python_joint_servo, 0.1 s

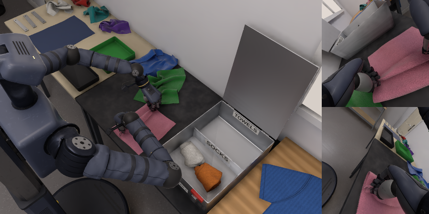R joints 52 37 -88 115 54 -47 -1, 364 -2 832, 0 0 -100, 17 98 0, 1, tips 13 36 125, 20 52 126, 3 52 126, -13 47 122, -28 49 109. L joints 66 20 -88 70 97 -47 -46, 558 -6 832, 0 0 -100, -11 99 0, 0, tips 15 -37 125, 21 -53 126, 5 -52 126, -12 -47 122, -28 -49 109. Torso joints 737. Base. Camera -37 -738 2062, 41 46 -79, 73 -68 -1
right.servo_j([0.914, 0.645, -1.539, 2.011, 0.942, -0.820, -0.009])
right.gripper.move(0.001)
right.move_thumb(0.013, 0.036, 0.125)
right.move_index(0.020, 0.052, 0.126)
right.move_middle(0.003, 0.052, 0.126)
right.move_ring(-0.013, 0.047, 0.122)
right.move_little(-0.028, 0.049, 0.109)
left.servo_j([1.144, 0.356, -1.532, 1.213, 1.691, -0.820, -0.803])
left.gripper.move(0.000)
left.move_thumb(0.015, -0.037, 0.125)
left.move_index(0.021, -0.053, 0.126)
left.move_middle(0.005, -0.052, 0.126)
left.move_ring(-0.012, -0.047, 0.122)
left.move_little(-0.028, -0.049, 0.109)
torso.move(0.737)
base.move(0.000, 0.000, 0.000)

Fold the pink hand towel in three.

right.servo_j([0.911, 0.640, -1.540, 2.006, 0.937, -0.819, -0.007])
right.gripper.move(0.000)
right.move_thumb(0.019, 0.072, 0.108)
right.move_index(0.019, 0.033, 0.117)
right.move_middle(0.005, 0.042, 0.121)
left.servo_j([1.139, 0.356, -1.530, 1.208, 1.692, -0.820, -0.811])
left.move_thumb(0.019, -0.072, 0.108)
left.move_index(0.019, -0.032, 0.117)
left.move_middle(0.005, -0.042, 0.120)
left.move_ring(-0.012, -0.048, 0.122)
